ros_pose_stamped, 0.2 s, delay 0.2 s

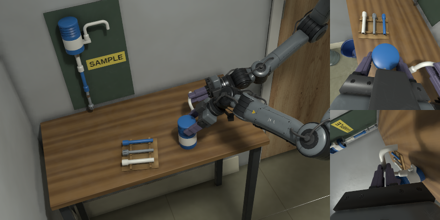R 598 -54 904, 92 33 -20, -27 16 -95, 11. L 603 79 887, 72 -1 -69, -2 -100 0, 68. Base. Camera 511 1101 1947, 12 -71 -69, -99 -10 -7
right_pose: {position: {x: 0.5980, y: -0.0537, z: 0.9038}, orientation: {x: -0.574, y: 0.521, z: -0.298, w: 0.557}}
right_gripper: {position: 0.0108}
left_pose: {position: {x: 0.6027, y: 0.0787, z: 0.8871}, orientation: {x: 0.920, y: -0.008, z: 0.392, w: 0.005}}
left_gripper: {position: 0.0681}
base: {forward: 0.0000, left: 0.0000, turn_left: 0.000}

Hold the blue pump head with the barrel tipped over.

right_pose: {position: {x: 0.6046, y: -0.0085, z: 0.8884}, orientation: {x: -0.557, y: 0.405, z: -0.424, w: 0.588}}
right_gripper: {position: 0.0000}
left_pose: {position: {x: 0.6023, y: 0.0820, z: 0.8829}, orientation: {x: 0.918, y: -0.001, z: 0.396, w: 0.002}}
left_gripper: {position: 0.0581}
base: {forward: 0.0001, left: -0.0001, turn_left: 0.000}
